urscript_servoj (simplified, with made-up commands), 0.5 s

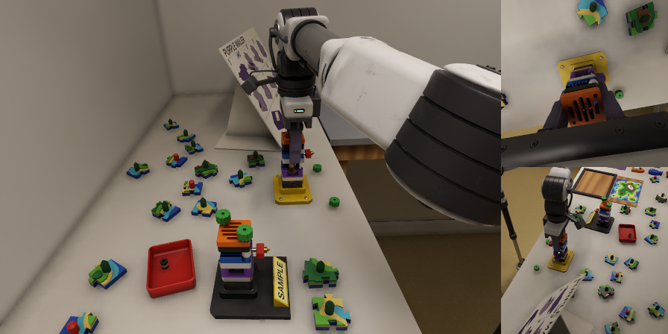R joints -13 109 83 99 71 93 -83, 628 -314 96, 1 -1 -100, -8 -100 1, 42. Torso joints 547. Base. Camera 740 219 386, -4 -86 -51, -100 8 -5
servoj([-0.2340, 1.8955, 1.4506, 1.7344, 1.2367, 1.6248, -1.4518])
rq_move(158)
set_torso([0.547])
set_base([0.000, 0.000, 0.0000])

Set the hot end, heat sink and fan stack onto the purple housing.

servoj([-0.2350, 1.8847, 1.4642, 1.7451, 1.2493, 1.6108, -1.4561])
rq_move(181)
set_base([0.000, 0.000, 0.0002])
